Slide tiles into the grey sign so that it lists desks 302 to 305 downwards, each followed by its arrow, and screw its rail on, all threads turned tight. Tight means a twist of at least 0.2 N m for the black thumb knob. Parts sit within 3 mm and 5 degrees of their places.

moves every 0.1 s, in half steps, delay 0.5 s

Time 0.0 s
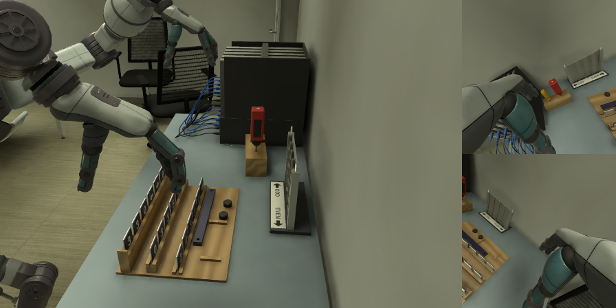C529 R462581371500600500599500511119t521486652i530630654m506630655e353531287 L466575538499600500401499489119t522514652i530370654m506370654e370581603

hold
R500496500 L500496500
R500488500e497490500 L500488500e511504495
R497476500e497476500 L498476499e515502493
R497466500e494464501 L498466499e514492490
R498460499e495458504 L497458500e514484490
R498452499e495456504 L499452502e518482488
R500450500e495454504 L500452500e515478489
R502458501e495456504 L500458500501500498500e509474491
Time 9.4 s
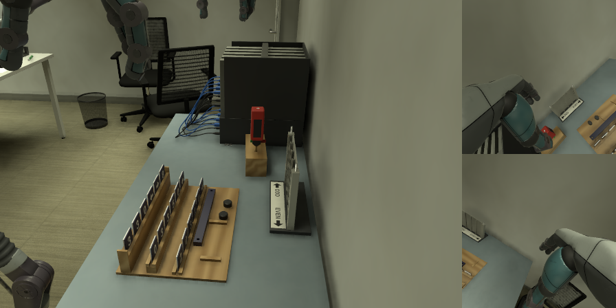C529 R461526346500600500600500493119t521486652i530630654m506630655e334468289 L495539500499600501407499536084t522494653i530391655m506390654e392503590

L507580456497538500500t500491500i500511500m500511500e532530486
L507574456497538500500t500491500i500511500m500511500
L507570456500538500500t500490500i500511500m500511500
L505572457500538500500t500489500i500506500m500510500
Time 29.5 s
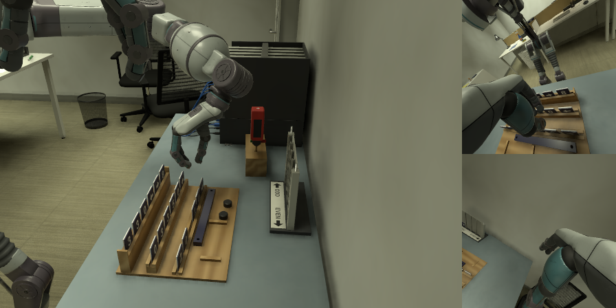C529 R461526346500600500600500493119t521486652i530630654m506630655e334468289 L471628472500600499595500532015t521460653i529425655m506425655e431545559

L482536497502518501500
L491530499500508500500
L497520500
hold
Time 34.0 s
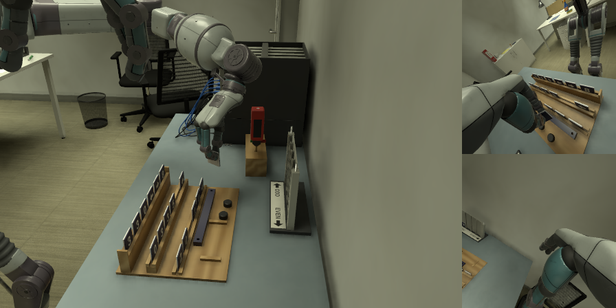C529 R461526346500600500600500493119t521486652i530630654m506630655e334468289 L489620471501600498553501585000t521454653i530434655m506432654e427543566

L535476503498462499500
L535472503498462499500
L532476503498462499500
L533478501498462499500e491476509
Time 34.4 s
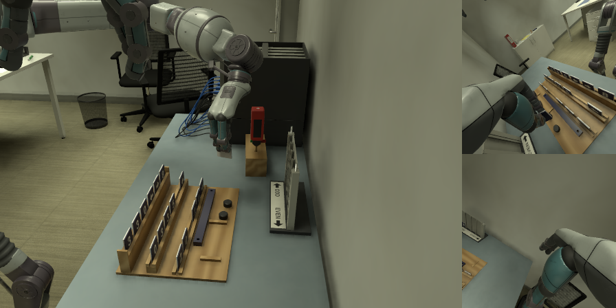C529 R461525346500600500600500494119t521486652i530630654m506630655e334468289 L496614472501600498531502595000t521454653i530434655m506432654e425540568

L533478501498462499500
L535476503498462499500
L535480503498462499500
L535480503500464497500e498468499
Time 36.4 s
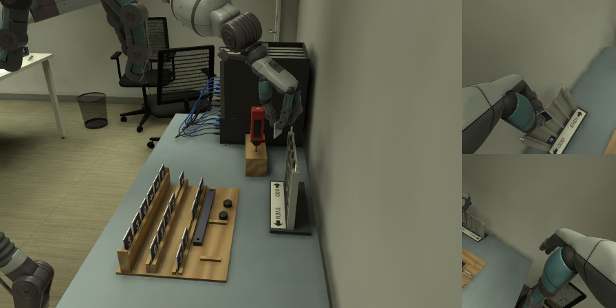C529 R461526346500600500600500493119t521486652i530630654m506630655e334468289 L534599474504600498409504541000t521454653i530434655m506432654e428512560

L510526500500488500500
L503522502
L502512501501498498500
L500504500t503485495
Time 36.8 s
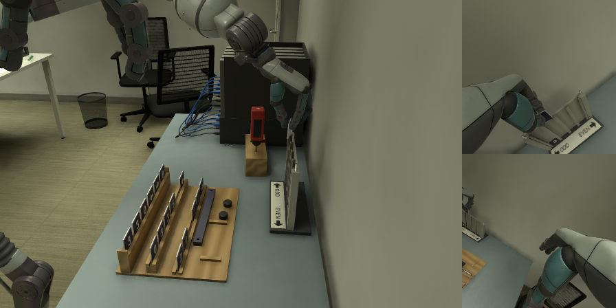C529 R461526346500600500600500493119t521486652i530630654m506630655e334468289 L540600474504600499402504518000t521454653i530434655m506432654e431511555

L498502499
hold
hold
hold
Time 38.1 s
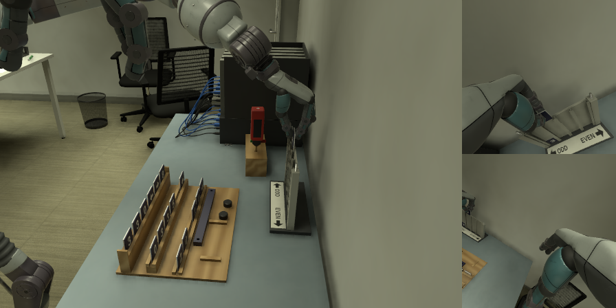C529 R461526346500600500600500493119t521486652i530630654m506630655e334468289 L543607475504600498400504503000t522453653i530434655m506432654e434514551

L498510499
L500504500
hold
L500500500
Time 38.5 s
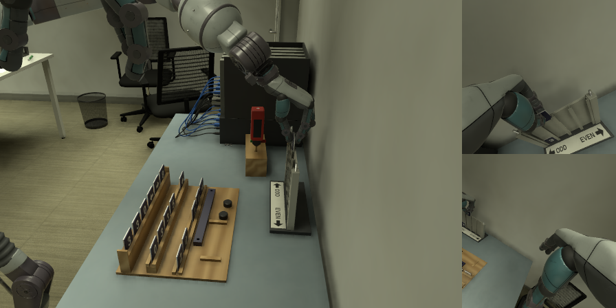C529 R461526346500600500600500493119t521486652i530630654m506630655e334468289 L543611475504600498400504503000t522453653i530434655m506432654e435516550

hold
Lt502489497i499508497m500503499
Lt501496499i500503499m500501500
L500502500t500501500i500499500m500499500
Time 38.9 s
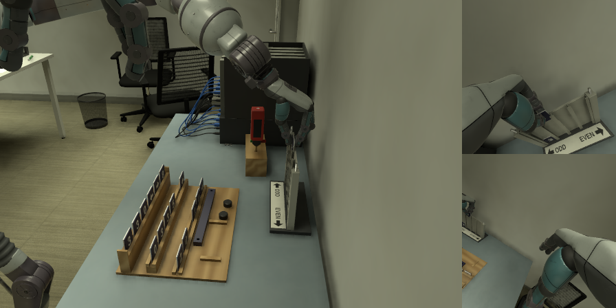C529 R461526346500600500600500493119t521486652i530630654m506630655e334468289 L543612475504600498400504503000t522453653i530434655m506432654e435517550

hold
Lt500501500i500499500m500499500
Li500499500m500499500
Lt500503500i500497500m500497500
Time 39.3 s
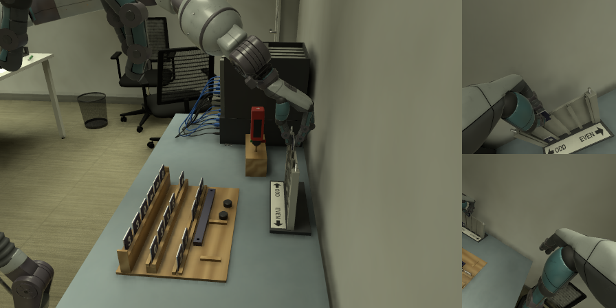C529 R461526346500600500600500493119t521486652i530630654m506630655e334468289 L543612475504600498400504503001t522454653i530434655m506431655e435517550

Lt500506500i500493500m500494500
Lt500505500m500495500
Lt500502500
Lt500499500i500498500
Li500500499
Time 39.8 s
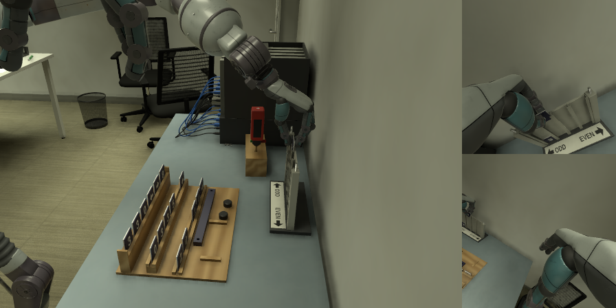C529 R461526346500600500600500493119t521486652i530630654m506630655e334468289 L543613475504600498400504503005t521456654i530432655m506430655e435517550

hold
hold
L500496500
L500490500
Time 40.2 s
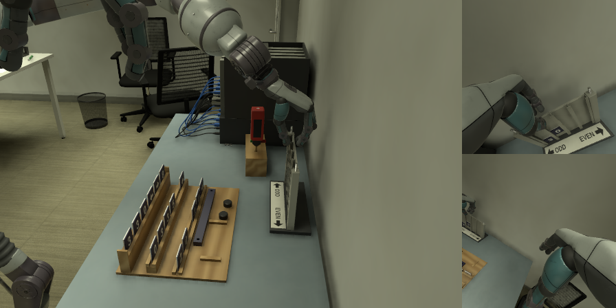C529 R461526346500600500600500493119t521486652i530630654m506630655e334468289 L543613475504600498400504503016t521461654i530425655m506425655e435517550

L498480499500502500500e497484500
L494472498500508500500
L488466496500514500500
L478468497500522500500
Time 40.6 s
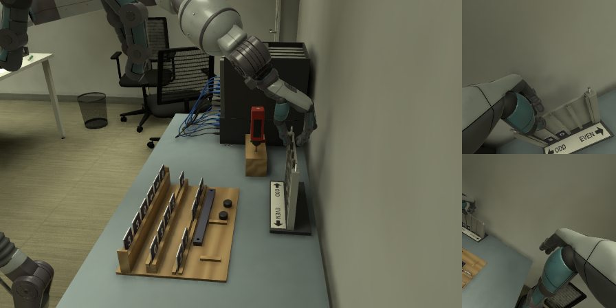C529 R461526346500600500600500493119t521486652i530630654m506630655e334468289 L543613475504600498400504503014t521459654i530425654m506425655e435517550

L469484495500530500500
L467494494500536500500e479494529
L469496493500538500500
L467498491502538501500
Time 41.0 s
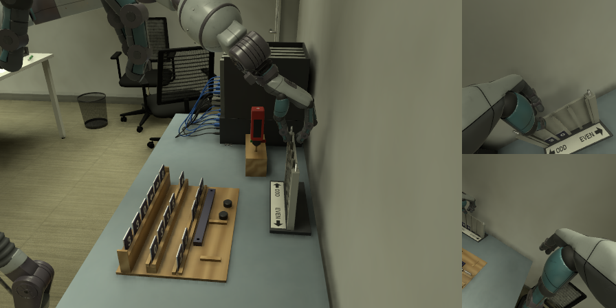C529 R461526346500600500600500493119t521486652i530630654m506630655e334469289 L542608475504600498400504507014t521459654i530425654m506424655e433514552

L466504493502538501500
L466500493500538500500
L466500493499536502500
L466502493499536502500
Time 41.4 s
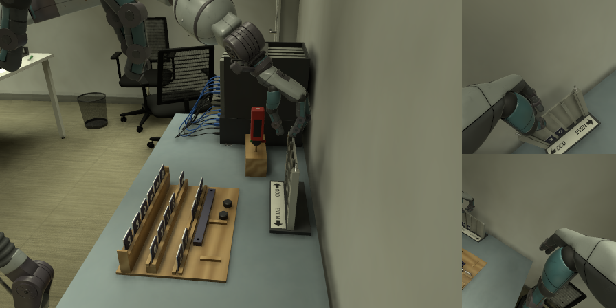C529 R461526346500600500600500493119t521486652i530630654m506630655e334468289 L537605474504600498403505526014t521459654i530425654m506424655e430513557

L467504491499538502500e492528519
L467504494500538500500e493530517
L467504491502538501500e495534514
L466508493500538503500e496538512
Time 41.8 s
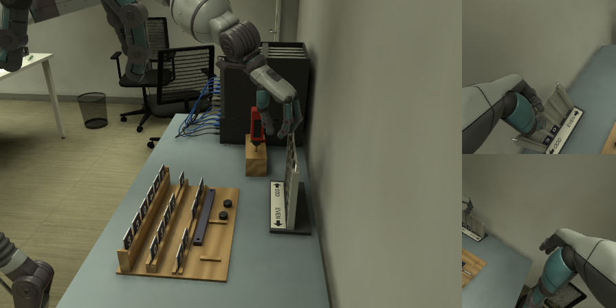C529 R461526346500600500600500493119t521486652i530630654m506630655e334468289 L529604472504600498416505555014t521459654i530425654m506424655e426516563

L466510493499536502500e499536509
L466512493500536500500
L466512493502538501500
L466514493502538501500
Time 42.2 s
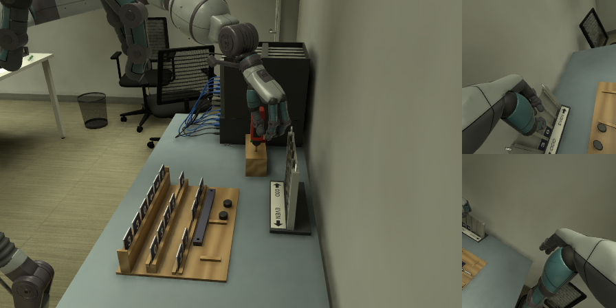C529 R461526346500600500600500494119t521486652i530630654m506630655e334468289 L522605470504600497435505576014t521459654i530425654m506424655e424522567

L467516491500536503500
L467518491500536503500e507526493
L467518491500538500500e509520491
L467516491500538500500
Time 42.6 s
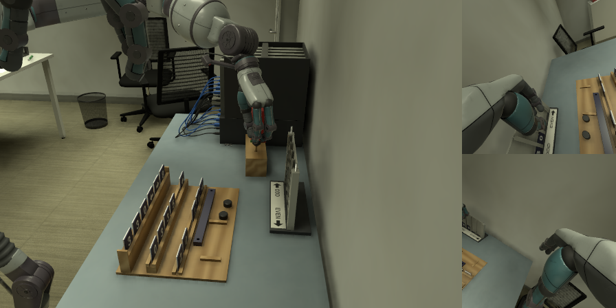C529 R461526346500600500600500493119t521486652i530630654m506630655e334468289 L514606468503600497458504591014t521459654i530425654m506424655e424529569

L467516491502536501500
L467516491502536501500
L467518491502538501500
L467516491502538501500e513510482
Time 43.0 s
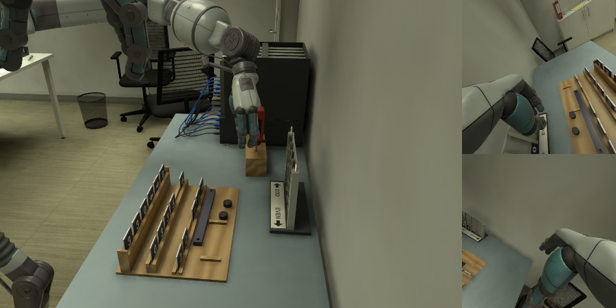C529 R461526346500600500600500493119t521486652i530630654m506630655e334468289 L507610466502600497484503599014t521459654i530425654m506424655e425535569

L467516491502536501500e513506482
L467516491502536501500e513508482
L464520492502538501500e514514480
L467516491502538501500e514510480
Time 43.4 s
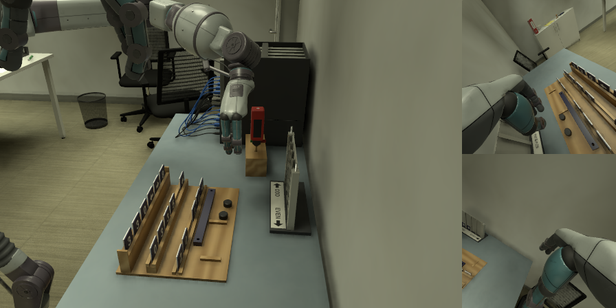C529 R461526346500600500600500493119t521486652i530630654m506630655e334468289 L499613465502600497512503599014t521459654i530425654m506424655e426539566

L467516491502536501500e515508479
L465518490502536501500e515508479
L467514491503538500500
L466516493503538500500
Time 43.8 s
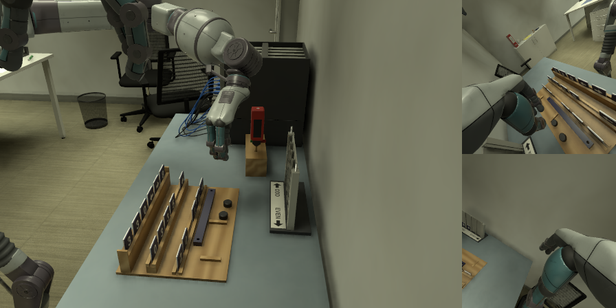C529 R461526346500600500600500493119t521486652i530630654m506630655e334468289 L492617463501600497539502592014t521459654i530425654m506424655e429541563

L467516491502536501500
L465516490502536501500
L467516491502536501500e514502476
L467516491502536501500e516498474
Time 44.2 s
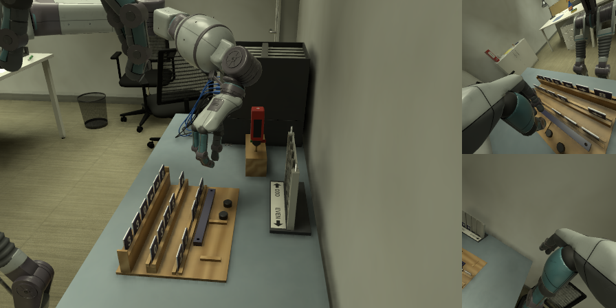C529 R461526346500600500600500493119t521486652i530630654m506630655e334468289 L485620461500600497563502578014t521459654i530425654m506424655e432543559

L465516490502538501500
L465518490503538500500
L465518490503536500500
L467516491502536501500e512500476
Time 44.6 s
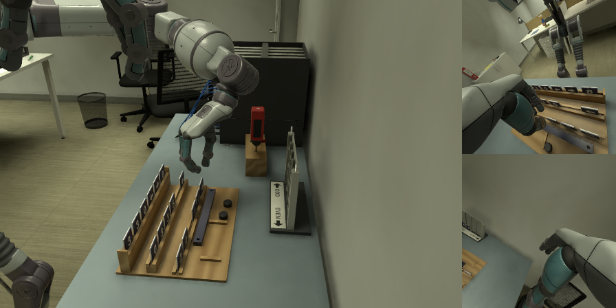C529 R461526346500600500600500493119t521486652i530630654m506630655e334468289 L478623459500600498580501560014t521459654i530425654m506424655e434545556

L466518493502538501500e513500475
L467520491501536498500e513504475
L469526493501534498500e512510476
L473530493502530501500e511512478
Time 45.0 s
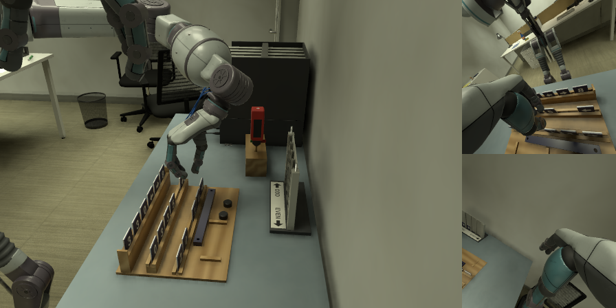C529 R461526346500600500600500493119t521486652i530630654m506630655e334468289 L471627458500600499593501536014t521459654i530425654m506424655e437546551

L480536493502522501500e508514479
L490532498500512500500
L497522498
L497516500
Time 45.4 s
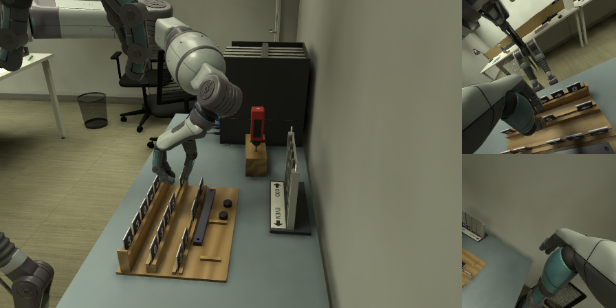C529 R461526346500600500600500493119t521486652i530630654m506630655e334468289 L463632456500600499600500506014t521459654i530425654m506424655e439547545

hold
hold
hold
L500506500
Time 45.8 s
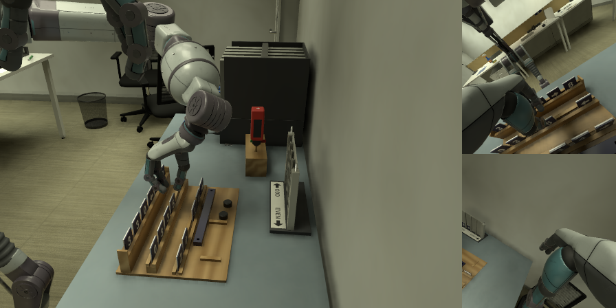C529 R461526346500600500600500493119t521486652i530630654m506630655e334468289 L459638455500600500600500492014t521459654i530425654m506424655e441550542

L500514500
L500526500
L502532501
L500532500
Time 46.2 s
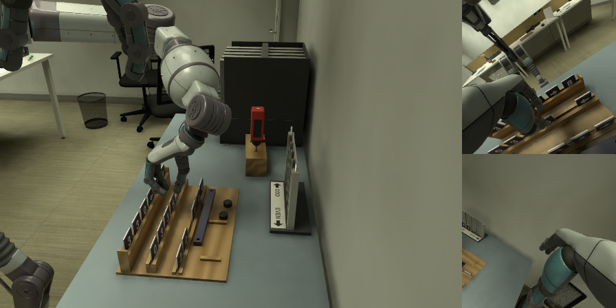C529 R461526346500600500600500493119t521486652i530630654m506630655e334468289 L459640455500600500600500492014t521459654i530425654m506424655e440550542

L500524500t500497500i499501500m500502500e503506492
L500512500t500494500i499504500m500505500
L500504500i500504500m500505500
Lt500494500i500505500m500505500
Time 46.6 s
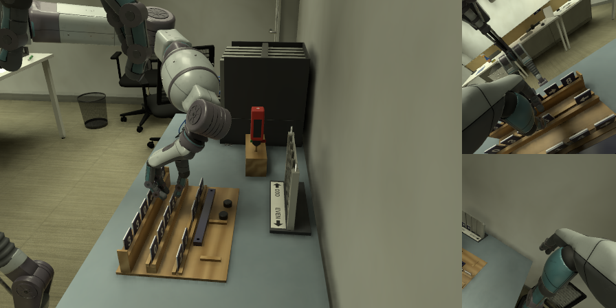C529 R461526346500600500600500493119t521486652i530630654m506630655e334468289 L459643455500600500600500492014t521459654i530425654m506424655e440552541

Lt500494500i500505500m500505500
Lt500499500i500505500m500505500
Lt500496498i500502499m500501499
Lt501490496i500504498m500502498
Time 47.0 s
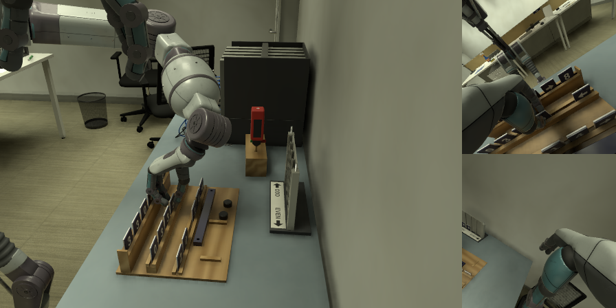C529 R461526346500600500600500493119t521486652i530630654m506630655e334468289 L459648455500600500600500492006t521455654i530428654m506428655e441554540

L500492500t502484494i500506497m500502498
L502480501t501485495i500508497m500504498
L506462502500494500500m500505498
L512452501500486500500
